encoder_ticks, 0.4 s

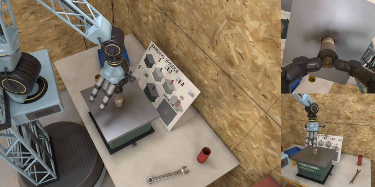R joints 27 2 6 138 0 40 133, 427 -139 323, 0 1 -100, -90 -43 -1, 22, tips 0 -24 158, 30 122 160, 0 21 161, -30 124 157. Torso joints 506. Camera 265 -768 1183, 23 53 -81, 93 -37 2
2350,2072,2112,3613,2051,2506,3565,22,0,-24,158,30,122,160,0,21,161,-30,124,157,506

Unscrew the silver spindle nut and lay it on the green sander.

2350,2072,2113,3613,2051,2506,3527,7,0,-17,158,30,125,157,0,12,160,-30,124,157,506
